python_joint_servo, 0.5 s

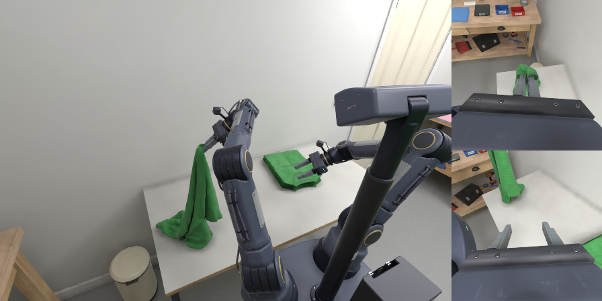R joints -82 -12 -99 120 32 48 -104, 403 -209 331, 39 72 -58, 87 -48 0, 66. L joints -28 29 8 69 -68 109 102, 500 213 519, 18 73 -66, 97 -23 0, 5. Torso joints 589. Base. Camera -245 450 1016, 77 -34 -55, -41 -91 -1
right.servo_j([-1.425, -0.207, -1.722, 2.094, 0.566, 0.839, -1.819])
right.gripper.move(0.066)
left.servo_j([-0.485, 0.506, 0.134, 1.203, -1.186, 1.904, 1.777])
left.gripper.move(0.005)
torso.move(0.589)
base.move(0.000, 0.000, 0.000)

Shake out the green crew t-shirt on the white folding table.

left.servo_j([-0.519, 0.534, 0.179, 1.284, -0.984, 1.908, 2.015])
left.gripper.move(0.000)
